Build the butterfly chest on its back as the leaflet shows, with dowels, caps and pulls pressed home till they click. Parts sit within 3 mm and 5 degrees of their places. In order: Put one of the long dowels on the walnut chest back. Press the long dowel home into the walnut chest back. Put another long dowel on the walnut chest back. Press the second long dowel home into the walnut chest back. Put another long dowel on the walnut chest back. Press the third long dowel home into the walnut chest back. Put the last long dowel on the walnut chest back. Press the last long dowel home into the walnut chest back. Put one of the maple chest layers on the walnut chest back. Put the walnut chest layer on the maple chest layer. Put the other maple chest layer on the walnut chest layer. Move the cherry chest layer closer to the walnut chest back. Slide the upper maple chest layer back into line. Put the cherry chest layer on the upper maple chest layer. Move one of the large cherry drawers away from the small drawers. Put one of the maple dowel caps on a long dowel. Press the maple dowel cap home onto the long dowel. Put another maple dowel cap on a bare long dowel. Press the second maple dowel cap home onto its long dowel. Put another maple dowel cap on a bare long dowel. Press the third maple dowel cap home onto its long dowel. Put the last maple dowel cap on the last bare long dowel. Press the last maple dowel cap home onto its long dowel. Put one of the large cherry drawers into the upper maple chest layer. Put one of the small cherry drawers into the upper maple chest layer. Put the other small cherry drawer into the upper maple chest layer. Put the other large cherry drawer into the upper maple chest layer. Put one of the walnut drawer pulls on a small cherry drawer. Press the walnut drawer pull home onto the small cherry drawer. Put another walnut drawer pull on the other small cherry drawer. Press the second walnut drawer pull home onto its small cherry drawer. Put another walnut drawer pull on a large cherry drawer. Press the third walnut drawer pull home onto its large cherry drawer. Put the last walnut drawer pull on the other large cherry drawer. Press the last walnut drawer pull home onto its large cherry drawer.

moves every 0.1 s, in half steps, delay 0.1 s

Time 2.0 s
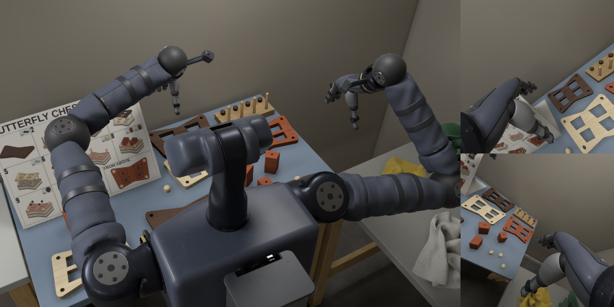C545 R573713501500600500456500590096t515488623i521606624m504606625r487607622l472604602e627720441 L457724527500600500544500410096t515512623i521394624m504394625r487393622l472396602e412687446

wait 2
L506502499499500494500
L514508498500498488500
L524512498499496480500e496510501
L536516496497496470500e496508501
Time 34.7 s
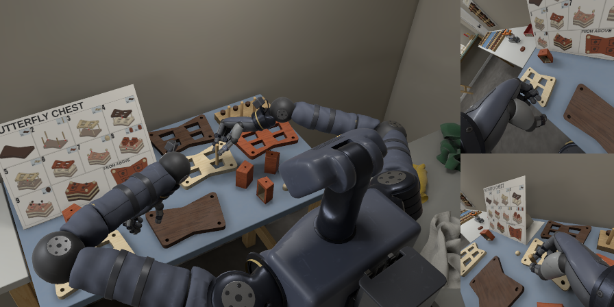C545 R489761509449562440426505567000t515535624i516556626m506544566r490541559l479541553e610743508 L449755443512599500599488501031t515476624i521430625m504430625r488429622l473428609e422698378

R448502407500486500500
R448502407500484500500
R448500407498484500500
R448500407498486498500e435508501
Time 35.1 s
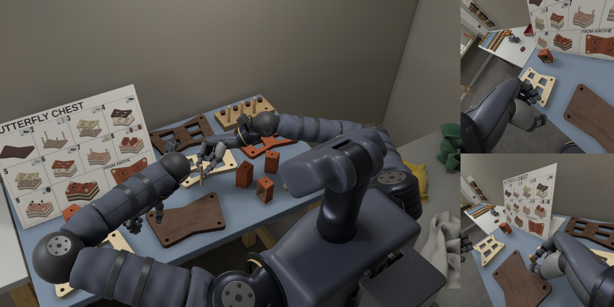C545 R478761489456561434419505559000t515535624i516556626m506544566r490541559l479541553e598746509 L449755443512599500599488501031t515476624i521430625m504430625r488429622l473428609e422698378

R448502407500486498500e431504499
R448502407500486500500e428508494
R448504407500486500500e425512488
R449510411498486498500e424512484
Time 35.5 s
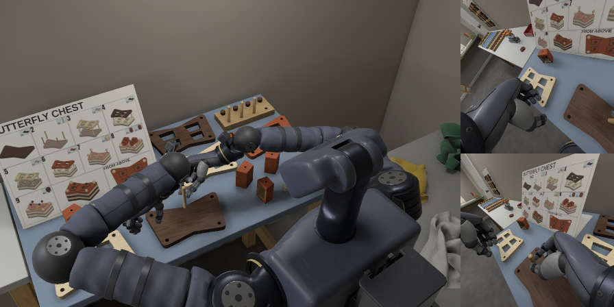C545 R466762468464561430413506550000t515535624i516556626m506544566r490541559l479541553e582748507 L449755443512599500599488501031t515476624i521430625m504430625r488429622l473428609e422698378

R452514417498486498500
R462522431500488500500
R474530452500492500500
R485526472500494500500
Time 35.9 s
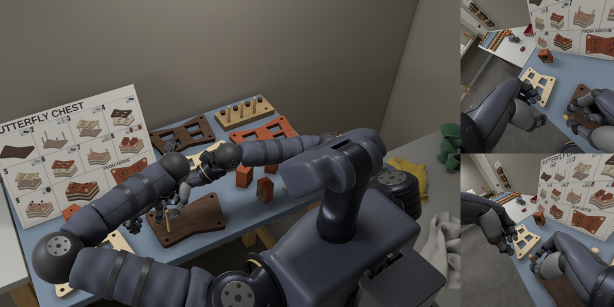C545 R458767453471561426409507542000t515535624i516556626m506544566r490541559l479541553e570751503 L448755443512599500599488501031t515476624i521430625m504430625r488429622l473428609e422698378

R494512491
hold
hold
hold
hold
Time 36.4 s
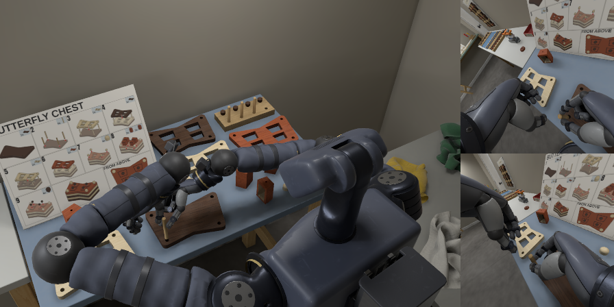C545 R457768452472561426409507541000t515535624i516556626m506544566r490541559l479541553e569752503 L449755443512599500599488501031t515476624i521430625m504430625r488429622l473428609e422698378

hold
Rt502506498
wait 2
R502504500502500502500 L506502509
R502508502505500503500t500505499 L510506521e506488521
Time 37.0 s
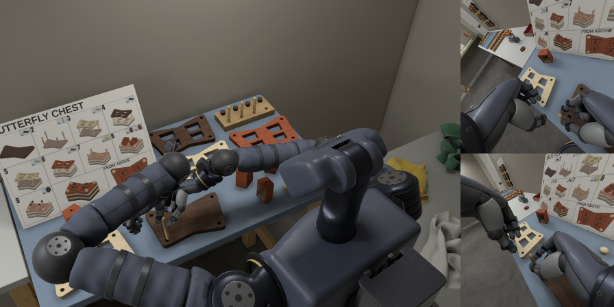C545 R457768452472561426409507541000t517535624i516556626m506544566r490541559l479541553e569752503 L449755443512599500599488502031t515476624i521430625m504430625r488429622l473428609e422698379

R502512502 L513510528e511478531
R502512502 L513512530502500500500e511484531
R500510500 L508518521
R500510500 L504520512
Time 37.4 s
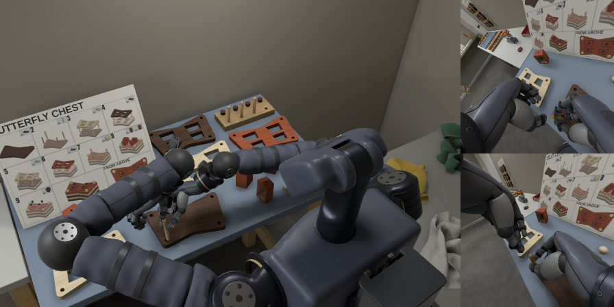C545 R458771453471562427409505541000t516535624i516556626m506544566r490541559l479541553e570753502 L451757449512599500599488501031t515476624i521430625m504430625r488429622l473428609e424696385

L501514504
R500502500
hold
hold
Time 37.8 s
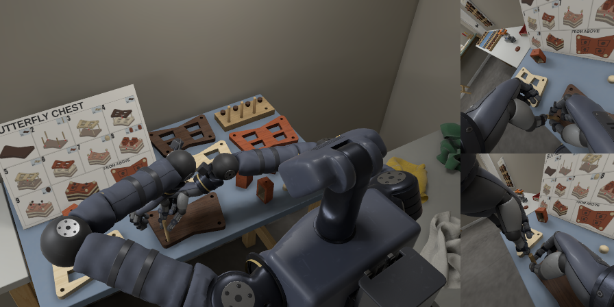C545 R458772453471562427409505541000t516535624i516556626m506544566r490541559l479541553e570754502 L451760450512599500599488501031t515476624i521430625m504430625r488429622l473428609e424697386

hold
R499492496 L494490487
R499484494500500502500t499505498 L490480473
R501484494504500510500 L488476465
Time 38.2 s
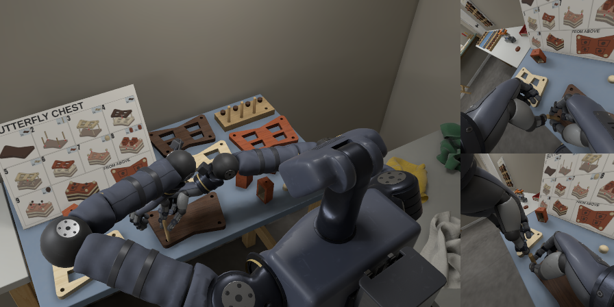C545 R458771452471562427409505541000t516535624i516556626m506544566r490541559l479541553e570753502 L450758448512599501599488501031t515476624i521430625m504430625r488429622l473428609e423696382

R501490496507500515500 L489478467
R502496498504500512500 L493486483
L497494496
hold
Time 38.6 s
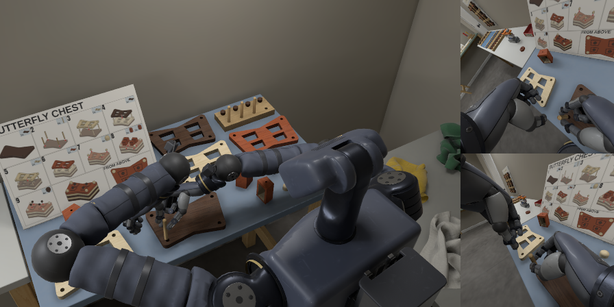C545 R458769451466562429409497541000t515535624i516556626m506544566r490541559l479541553e571755502 L449755443512599501599488501031t515476624i521430625m504430625r488429622l473428609e423696377

L500500500
hold
hold
hold
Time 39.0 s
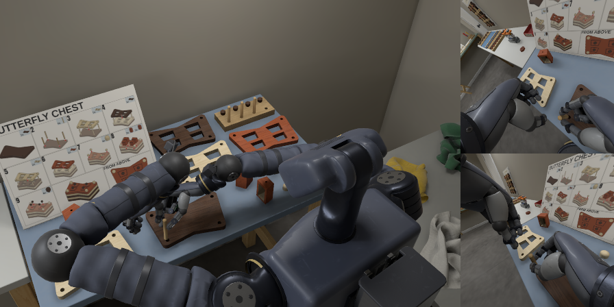C545 R458769452466562429409497541000t515535624i516556626m506544566r490541559l479541553e571755502 L449755443512599501599488501031t515476624i521430625m504430625r488429622l473428609e423696377

hold
R501504504499500496500 L504504512
R503506506499500492500 L510508521
R503510504 L513512528
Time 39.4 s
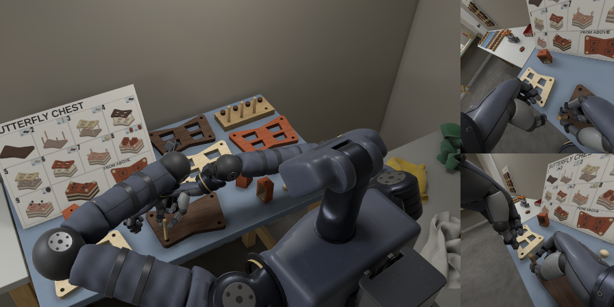C545 R458770452468562429409499541000t515535624i516556626m506544566r490541559l479541553e571754502 L449755445512599501599488501031t515476624i521430625m504430625r488429622l473428609e423696380

R500510502 L515514528
R500510500 L510518521
R500510500 L506520511500500500500
L503514504
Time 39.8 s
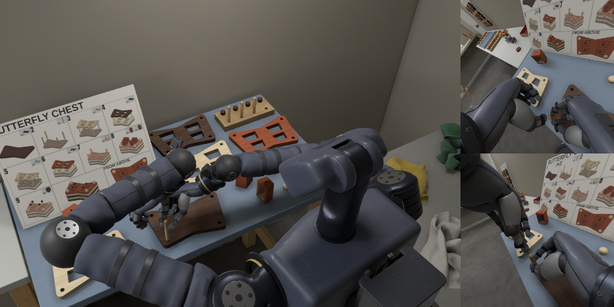C545 R458772452468562429409500541000t515535624i516556626m506544566r490541559l479541553e571755502 L452759450512599500599488501031t515476624i521430625m504430625r488429622l473428609e424697386

hold
hold
hold
hold
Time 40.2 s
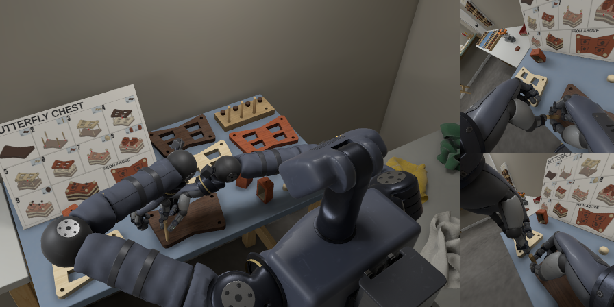C545 R458772452468562429409500541000t515535624i516556626m506544566r490541559l479541553e572755502 L452760450512599500599488501031t515476624i521430625m504430625r488429622l473428609e424697386

R500500498 L498506500
R499500496 L498512500
L500516500e500500502
L500518500
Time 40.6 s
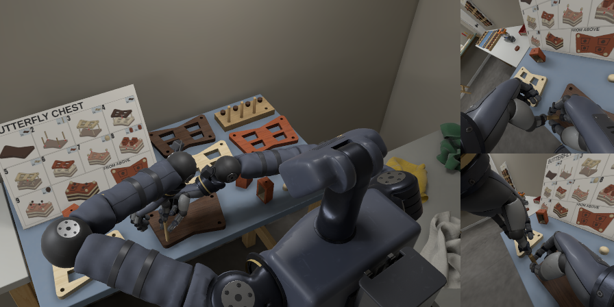C545 R458772452468562429409500541000t515535624i516556626m506544566r490541559l479541553e571755502 L451762450512599500599488502031t515476624i521430625m504430625r488429622l473428609e424698386

R500504500 L500516500
R500508500 L500516498
R500510500 L500520498
R500510500 L500522498498500500500
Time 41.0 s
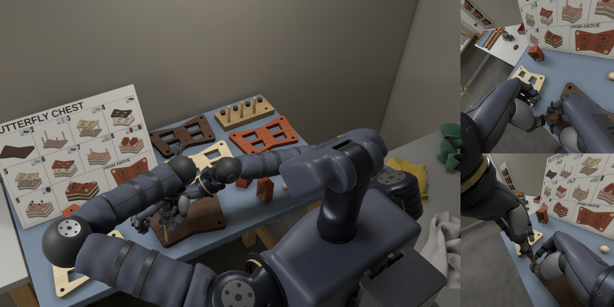C545 R458773452468562429409500541000t515535624i516556626m506544566r490541559l479541553e571756501 L452765450512599501599488501033t514478624i521430625m504430625r488429622l473428609e424699387

R500510500 L498524498t501498500
R498508502 L498526498
L498522498t501497500
hold
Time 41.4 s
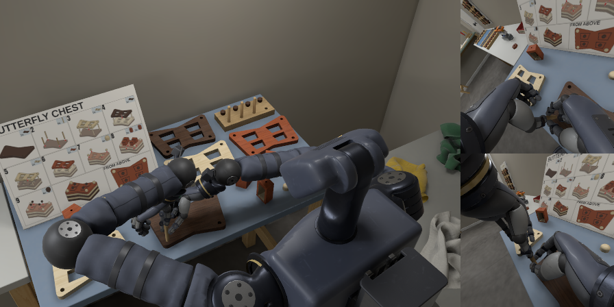C545 R458774452468562429409500541000t515535624i516556626m506544566r490541559l479541553e572756501 L452766450513599501599487501033t514478624i521430625m504430625r488429622l473428609e424700387

Lt502496500
hold
Lt502495500
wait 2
R498504500t500502500i500497499e500494502 Lt502494500
Rt500501500i500500501 L498516498
Rt500498500i500501500 L498500500
